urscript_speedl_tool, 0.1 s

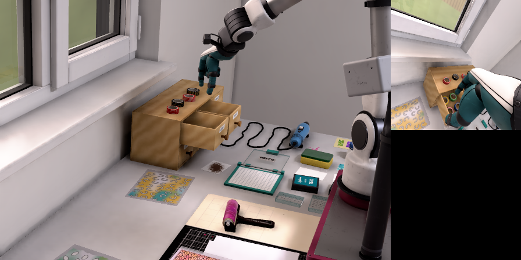R 67 531 1767, -11 99 0, -33 -3 94, 32, tips 15 14 125, 15 80 126, 6 43 74, -10 40 66. Camera 831, 3 35 94, 100 -7 0

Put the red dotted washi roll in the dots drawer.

speedl(in_tool([0.025, 0.177, 0.072, 0.01, 0.01, 0.66]), a=5)
rq_move(169)
set_thumb([0.000, 0.000, 0.000])
set_index([0.000, 0.000, 0.000])
set_middle([0.000, 0.000, 0.000])
set_ring([0.000, 0.000, 0.000])
